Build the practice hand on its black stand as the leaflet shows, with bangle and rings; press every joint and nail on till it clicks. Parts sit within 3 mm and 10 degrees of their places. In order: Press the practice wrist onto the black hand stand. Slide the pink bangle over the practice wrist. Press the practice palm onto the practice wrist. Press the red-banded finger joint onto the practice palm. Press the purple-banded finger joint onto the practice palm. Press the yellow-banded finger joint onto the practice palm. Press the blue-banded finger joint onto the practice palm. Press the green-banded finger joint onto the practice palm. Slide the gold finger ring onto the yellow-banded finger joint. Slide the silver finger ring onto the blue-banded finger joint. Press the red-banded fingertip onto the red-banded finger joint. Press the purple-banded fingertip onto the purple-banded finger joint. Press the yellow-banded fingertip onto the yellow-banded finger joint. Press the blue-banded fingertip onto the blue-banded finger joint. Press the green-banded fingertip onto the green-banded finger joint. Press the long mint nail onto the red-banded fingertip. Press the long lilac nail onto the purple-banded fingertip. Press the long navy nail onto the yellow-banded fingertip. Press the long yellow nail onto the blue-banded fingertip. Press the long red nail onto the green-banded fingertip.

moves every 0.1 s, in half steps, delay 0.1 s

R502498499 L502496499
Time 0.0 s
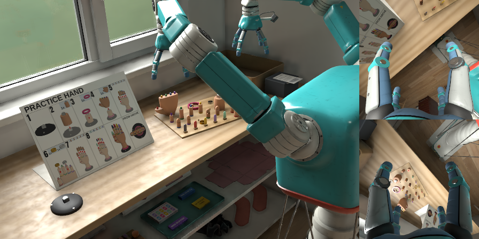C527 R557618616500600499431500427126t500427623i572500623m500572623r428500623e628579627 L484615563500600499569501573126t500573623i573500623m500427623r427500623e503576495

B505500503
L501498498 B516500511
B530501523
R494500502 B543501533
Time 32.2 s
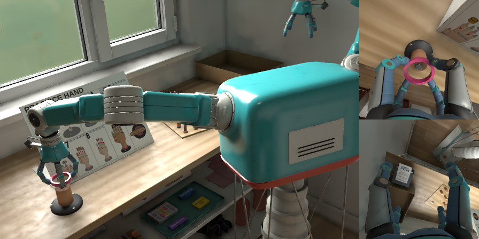C527 R615617662500600500406500465126t500427623i572500623m500572623r428500623e674586625 L398674502501600499459501591055t500534623i534500623m500466623r466500623e459601469

hold
hold
L501502498
L501506498501500502500
L499506498
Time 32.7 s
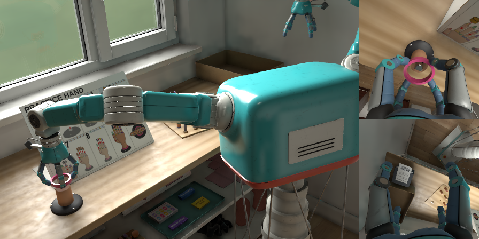C527 R615617662500600500406500465126t500427623i572500623m500572623r428500623e674586625 L398674501501600499459501591055t500534623i534500623m500466623r466500623e459601469

L500504500
L500504500
L500506500
L502510499
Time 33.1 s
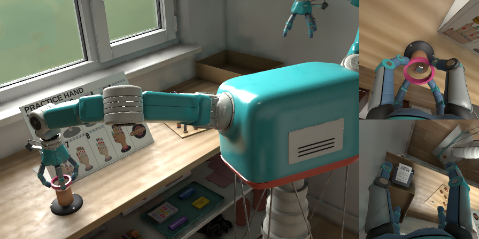C527 R615617662500600500406500465126t500427623i572500623m500572623r428500623e674586625 L397676501500600499459501591055t500534623i534500623m500466623r466500623e459601469

L502512499
L500518500
L500526500
L499534498
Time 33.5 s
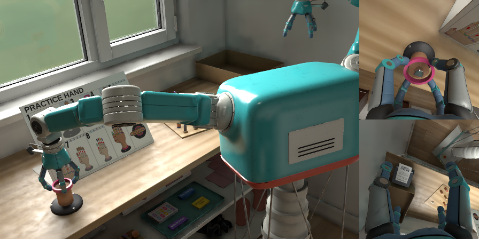C527 R615617662500600500406500465126t500427623i572500623m500572623r428500623e674586625 L398680501500600499459501591055t500534623i534500623m500466623r466500623e458601470

L499536498
L500536500
L500532500e489512505
L499526498
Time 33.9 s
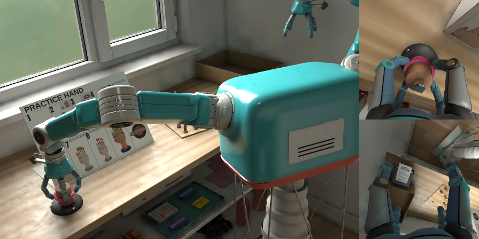C527 R615617662500600500406500465126t500427623i572500623m500572623r428500623e674586625 L398688501500600499459501591055t500534623i534500623m500466623r466500623e455602472

L500520500
L502512499
L502508499
hold
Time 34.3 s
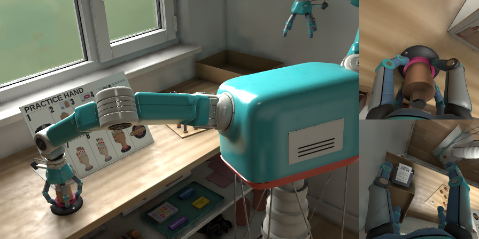C527 R615617662500600500406500465126t500427623i572500623m500572623r428500623e674586625 L398693501500600499459501591055t500534623i534500623m500466623r466500623e454604473

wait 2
Lt500490498i486500497m500514497r513500497
Lt500501500i499500500m500501500r501500500
Lt500502500i501500500m500499500r499500500
L499500498t500503500i503500500m500497500r498500500
Lt500503500i503500500m500497500r497500500
Lt500505500i506500500m500494500r494500500
